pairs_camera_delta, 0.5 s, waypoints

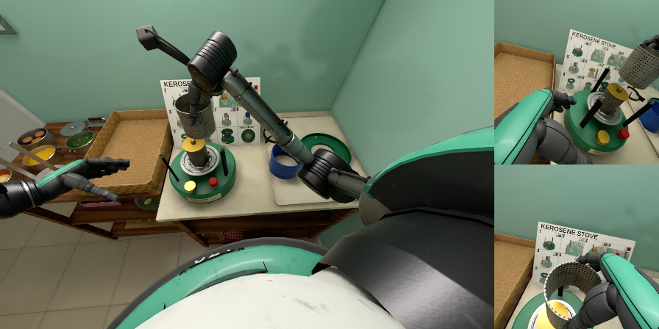R -147 -158 459, -46 48 75, 9 -82 57, 94, tips 6 0 125, 29 110 122, 1 108 126, -13 118 115, -29 115 94. L -342 38 441, 79 23 56, 24 74 -64, 96, tips 15 12 123, 21 -106 124, 4 -106 125, -13 -107 122, -28 -104 102. Base. Head -20 54. Camera 628, 1 -57 -82

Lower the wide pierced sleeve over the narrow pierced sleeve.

R: position x=-29 y=+22 z=-1 rotation rx=+0.2 ry=-1.9 rz=-2.3 grip=-15 thumb thumb_x=+1 thumb_y=+15 thumb_z=+2 index index_x=-1 index_y=-10 index_z=+3 middle middle_x=+0 middle_y=-7 middle_z=+1 ring ring_x=+0 ring_y=+0 ring_z=+0 | L: position x=+0 y=+0 z=+0 | base forward=+0 left=+0 turn_left=+0.0
